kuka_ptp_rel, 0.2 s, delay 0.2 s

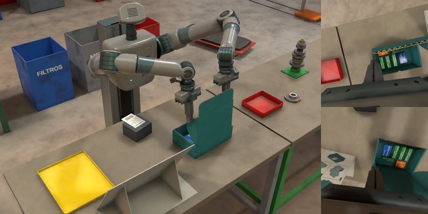R joints 123 18 -116 86 -65 75 54, 673 -79 213, 15 0 -99, -9 100 -1, 2. L joints 125 29 -118 91 113 -76 50, 669 173 213, 14 0 -99, -7 -100 -1, 2. Torso joints 586. Base. Camera 1700 -1025 1266, -66 49 -57, 60 80 -1

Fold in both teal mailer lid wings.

R: PTP_REL {A1 3.07, A2 -0.06, A3 -3.60, A4 11.62, A5 -13.72, A6 -6.10, A7 15.74}
R: GRIP(0.3)
L: PTP_REL {A1 2.06, A2 1.46, A3 -2.71, A4 11.55, A5 -14.05, A6 4.83, A7 14.69}
L: GRIP(0.4)
